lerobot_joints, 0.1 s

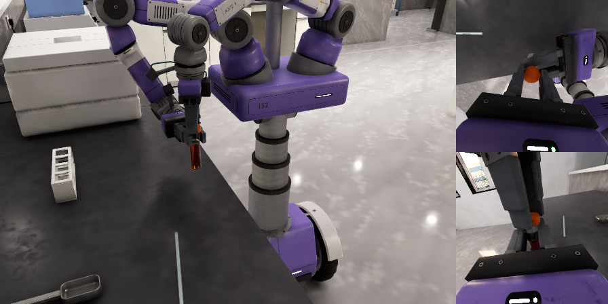R joints 92 51 7 136 88 82 -26, 274 -365 156, 99 10 0, 10 -99 0, 26. L joints -70 80 -11 50 3 69 132, 267 -368 189, -1 -1 -100, -92 38 0, 33. Torso joints 286. Camera 1088 -599 588, -81 32 -49, 37 93 -1
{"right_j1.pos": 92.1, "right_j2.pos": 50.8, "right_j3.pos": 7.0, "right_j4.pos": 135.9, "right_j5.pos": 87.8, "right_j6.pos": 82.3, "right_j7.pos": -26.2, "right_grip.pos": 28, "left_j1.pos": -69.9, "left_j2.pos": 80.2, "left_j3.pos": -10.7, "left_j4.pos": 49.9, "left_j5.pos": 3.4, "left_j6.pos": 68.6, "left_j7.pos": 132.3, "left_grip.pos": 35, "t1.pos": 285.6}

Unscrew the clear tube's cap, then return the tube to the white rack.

{"right_j1.pos": 92.3, "right_j2.pos": 50.8, "right_j3.pos": 6.9, "right_j4.pos": 135.9, "right_j5.pos": 87.5, "right_j6.pos": 82.5, "right_j7.pos": -25.9, "right_grip.pos": 0, "left_j1.pos": -69.9, "left_j2.pos": 80.5, "left_j3.pos": -11.0, "left_j4.pos": 49.5, "left_j5.pos": 3.3, "left_j6.pos": 69.0, "left_j7.pos": 132.8, "left_grip.pos": 0, "t1.pos": 285.6}
